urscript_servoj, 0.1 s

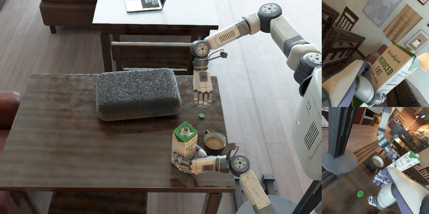R joints 92 81 -107 104 125 -69 -87, 405 -352 118, 0 0 -100, -14 99 0, 38, tips 15 21 124, 21 73 125, 4 73 125, -13 74 121, -28 76 109. L joints 18 13 -66 105 -53 -58 157, 510 -93 101, 63 -75 -17, -77 -64 0, 60, tips 18 -6 124, 20 -82 125, 3 -81 125, -13 -80 121, -28 -79 109. Torso joints 651. Camera 625 701 1209, -2 -68 -74, -100 1 2
servoj([1.5981, 1.4093, -1.8694, 1.8095, 2.1827, -1.2024, -1.5215]) # right
rq_move(155) # right
set_thumb([0.015, 0.021, 0.124]) # right
set_index([0.021, 0.073, 0.125]) # right
set_middle([0.004, 0.073, 0.125]) # right
set_ring([-0.013, 0.074, 0.121]) # right
set_little([-0.028, 0.076, 0.109]) # right
servoj([0.3097, 0.2231, -1.1478, 1.8239, -0.9214, -1.0156, 2.7445]) # left
rq_move(95) # left
set_thumb([0.018, -0.006, 0.124]) # left
set_index([0.020, -0.082, 0.125]) # left
set_middle([0.003, -0.081, 0.125]) # left
set_ring([-0.013, -0.080, 0.121]) # left
set_little([-0.028, -0.079, 0.109]) # left
set_torso([0.651])

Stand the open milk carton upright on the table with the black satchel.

servoj([1.5984, 1.4105, -1.8694, 1.8113, 2.1820, -1.2019, -1.5210]) # right
rq_move(154) # right
servoj([0.3069, 0.2227, -1.1472, 1.8183, -0.9269, -1.0110, 2.7499]) # left
rq_move(134) # left
set_thumb([0.020, -0.036, 0.120]) # left
set_index([0.020, -0.068, 0.123]) # left
set_middle([0.004, -0.075, 0.124]) # left
set_ring([-0.012, -0.077, 0.121]) # left
set_little([-0.028, -0.077, 0.109]) # left
